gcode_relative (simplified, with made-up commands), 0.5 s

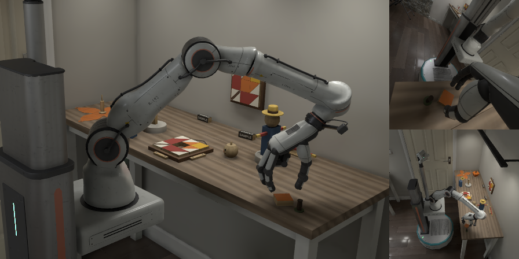R 450 -344 861, 0 0 -100, -78 62 0, 62, tips 21 25 176, 34 108 178, 9 108 178, -14 57 94, -30 56 84. Base. Camera -748 -1155 1499, 67 67 -32, 71 -70 3

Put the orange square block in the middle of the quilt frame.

G91 G1 X-1.1 Y0.2 Z-17.1 A0.0 B0.0 C0.0 S61.2
